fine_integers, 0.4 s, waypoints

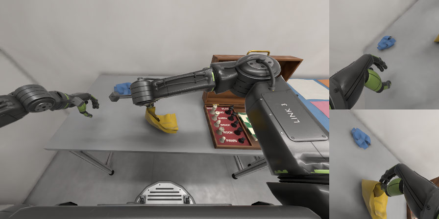R 468 71 136, 9 -7 -99, 100 3 9, 0, tips 15 44 122, 23 56 125, 6 55 124, -10 43 56, -22 42 51. L 451 354 121, 6 0 -100, -99 8 -6, 37, tips 15 -21 124, 24 -73 125, 7 -73 125, -10 -41 65, -21 -39 59. Base. Head 0 49. Camera 100 2 531, 66 0 -75, 0 -100 0
46846,7059,13593,21095,21738,246,0,1530,4409,12186,2334,5574,12524,590,5464,12405,-1007,4264,5596,-2190,4198,5109,45071,35442,12143,-20993,22770,-649,3731,1528,-2066,12423,2376,-7325,12549,650,-7269,12527,-997,-4069,6542,-2118,-3885,5929,0,0,0,-12,8505

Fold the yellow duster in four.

45879,9583,10569,20231,22176,-42,0,1736,5803,11580,2147,4644,12176,534,4852,12054,-1023,4212,5644,-2153,4197,5109,44839,37080,12198,-21812,21945,-595,3754,1453,-2117,12426,2374,-7331,12547,648,-7275,12523,-1001,-4074,6528,-2086,-3887,5928,-3,11,0,-10,8504
